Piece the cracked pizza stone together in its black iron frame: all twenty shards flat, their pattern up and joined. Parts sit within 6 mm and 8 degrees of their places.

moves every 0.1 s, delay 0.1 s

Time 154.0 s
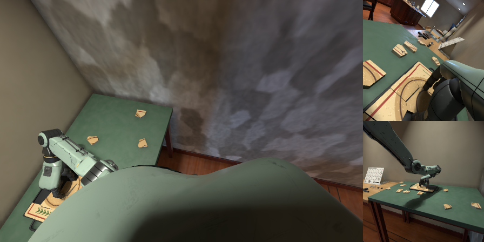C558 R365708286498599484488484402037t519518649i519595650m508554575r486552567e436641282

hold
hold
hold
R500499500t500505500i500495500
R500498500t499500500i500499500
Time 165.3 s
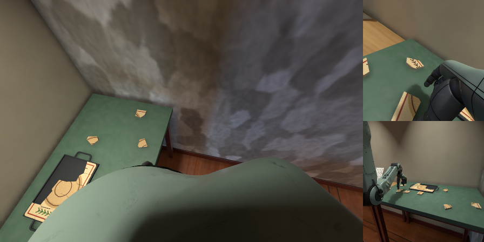C558 R388701224500599485400500505060t519502649i519610650m508553589r486548579e500668246

R504507491498493500500
hold
hold
hold
hold
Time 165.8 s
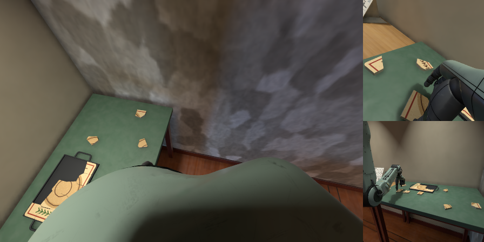C558 R389703221501599483400500496060t519502649i519610650m508553589r486548579e502668246

R501511500t500503500i500498500
R500521500t500507500i500495500
R500518500t500510500i500491500
R500511500t500511500i500490500
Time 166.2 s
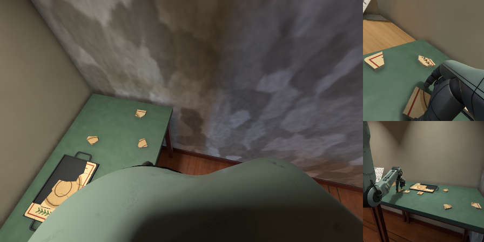C558 R389709221501599483400501496054t519507649i519607650m508553589r486548579e503668247

Rt500511500i500490500
R500501500t500499500i500501500
Rt501501500i501498500m500500499r500500499
Rt501505500i501494500m500500496r500500496
Rt501508500i501492500
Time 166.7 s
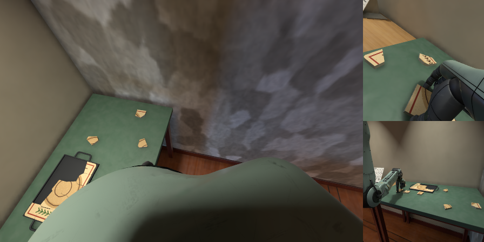C558 R389711221501599483400500496045t520512649i520600650m508553589r486548579e503667247

Rt500511499i500490499m500500496r500500496
Rt500511499m500500496r500500497
Rt500511499i501490499m500500496r500500497
R500498500m500500496r500501497
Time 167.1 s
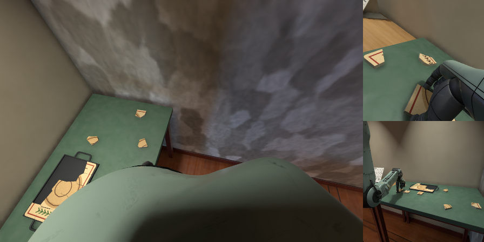C558 R389711221501599483400500496043t520514649i519599650m508553583r486548574e503667247

R500492500m500500496r500501497
R499485501500501501500
R494483507500506501500m500500497r500501497
R488485514500512500500
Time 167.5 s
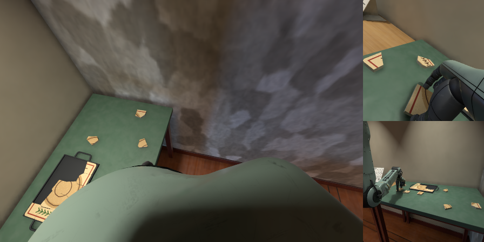C558 R389706222500599483400500498043t519514649i520599650m508553578r486549570e503667247

R481488521500519499500m500501498r500501498
R476490526500525499500
R472491530500529500500m500501499r500501499
R470493533501531500500
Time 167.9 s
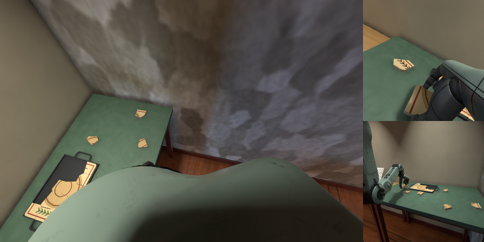C558 R380701232495598483405501530043t519514649i520599650m508554576r486551568e496668246

R469495533501532500500
R469496533501532500500
R469497533501532500500
R469498533501532500500
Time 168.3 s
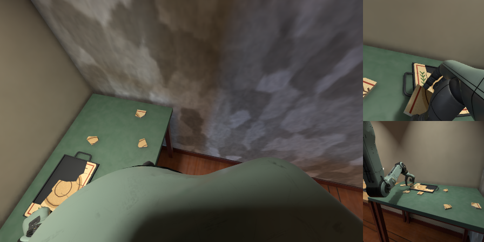C558 R365699247488598487430501571043t519514649i520599650m508554576r486551568e481667244

R469499533501532500500
R469500533501532500500
R470501532501531500500
R471502530501529500500
